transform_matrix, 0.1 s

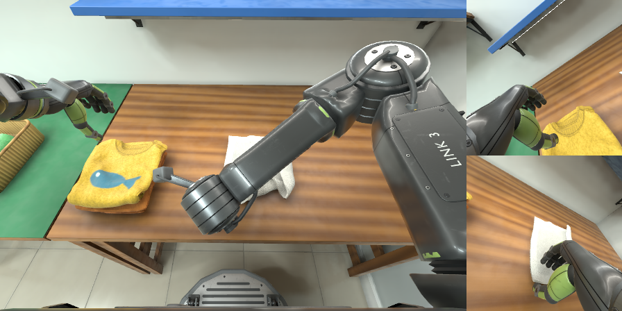R 332 13 39, 7 5 -100, 91 -41 4, 40, tips 15 19 124, 21 74 125, 4 74 125, -12 75 122, -27 77 109. L 439 299 178, 18 -7 -98, -98 0 -18, 63, tips 15 -8 125, 21 -85 125, 4 -86 125, -12 -86 122, -27 -88 109. Base. Head 0 52. Camera 97 2 487, 62 0 -78, 0 -100 0
right matrix: 0.403 0.913 0.068 0.332 0.912 -0.407 0.051 0.013 0.074 0.042 -0.996 0.039; gripper: 0.040; thumb: 0.015 0.019 0.124; index: 0.021 0.074 0.125; middle: 0.004 0.074 0.125; ring: -0.012 0.075 0.122; little: -0.027 0.077 0.109
left matrix: -0.010 -0.984 0.180 0.439 -0.997 -0.003 -0.072 0.299 0.072 -0.180 -0.981 0.178; gripper: 0.063; thumb: 0.015 -0.008 0.125; index: 0.021 -0.085 0.125; middle: 0.004 -0.086 0.125; ring: -0.012 -0.086 0.122; little: -0.027 -0.088 0.109
base: 0.000 0.000 0.000
head: -0.001 0.899

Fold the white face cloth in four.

right matrix: 0.396 0.916 0.058 0.336 0.915 -0.399 0.051 0.007 0.069 0.033 -0.997 0.058; index: 0.021 0.075 0.126; ring: -0.012 0.075 0.121; little: -0.028 0.077 0.109
left matrix: -0.010 -0.984 0.180 0.439 -0.997 -0.003 -0.073 0.299 0.073 -0.181 -0.981 0.178; gripper: 0.062; index: 0.021 -0.086 0.125
head: 0.001 0.899
